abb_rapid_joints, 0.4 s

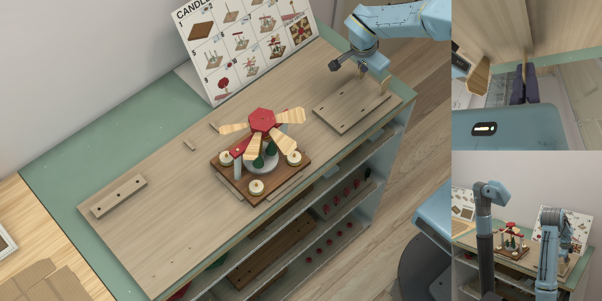R joints -25 27 -19 104 -18 60 84, 535 60 82, 0 -17 -98, 100 -2 0, 2. Torso joints 451. Base. Camera -96 1037 1400, 43 -33 -84, -66 -75 -5
MoveAbsJ [-25.0,26.9,-18.7,104.2,-18.2,60.4,84.1], vmax, fine, tool0;
g_MoveTo 2.0;
Set_torso [451.0];
Set_base [0.0,0.0,0.0];

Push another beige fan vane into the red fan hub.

MoveAbsJ [-25.2,26.4,-18.9,103.8,-18.6,61.3,83.9], vmax, fine, tool0;
g_MoveTo 0.0;
